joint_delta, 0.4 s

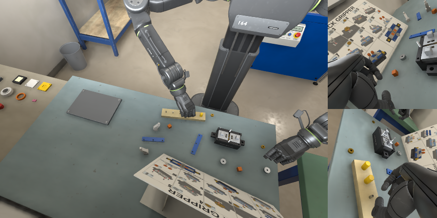R joints 79 62 -112 111 74 -26 -2, 453 -193 38, 0 0 -100, 57 82 0, 7, tips 15 26 91, 15 53 92, 6 37 62, -9 34 56, -18 33 50. L joints 78 49 -104 96 75 -18 8, 564 131 80, 12 -18 -98, -68 70 -22, 13, tips 14 -21 91, 14 -58 91, 5 -37 63, -8 -34 55, -18 -33 50. Torso joints 788. Base. Camera 855 -162 677, -52 -17 -84, -30 95 -1

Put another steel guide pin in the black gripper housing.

R474489499490465517523501t500500500i500500500m500500500r500500500l500500500 Lt500500499i500501500m500500500r500500500l501500500 B500500500
